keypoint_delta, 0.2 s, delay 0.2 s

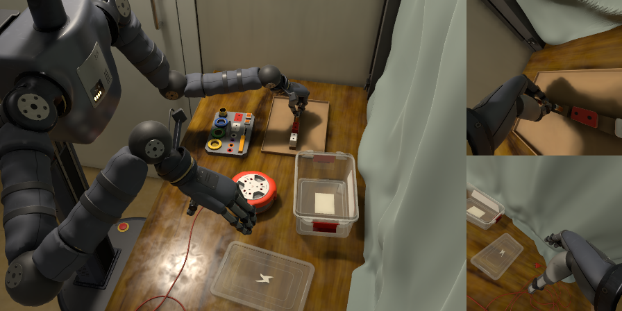R -52 740 561, 0 100 0, 98 0 -19, 96, tips 15 -12 123, 21 106 124, 4 106 125, -13 107 122, -28 104 102. L 189 1090 1269, 5 100 3, -86 6 -51, 0, tips 15 -37 124, 16 -56 126, 6 -44 67, -10 -40 59, -21 -40 54. Base. Camera 1123, -3 72 70, 100 4 0

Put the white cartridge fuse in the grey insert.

R500500500 L490456496500500500499500500t501489496i502511496m500500496r499498498l500499498 B500500500
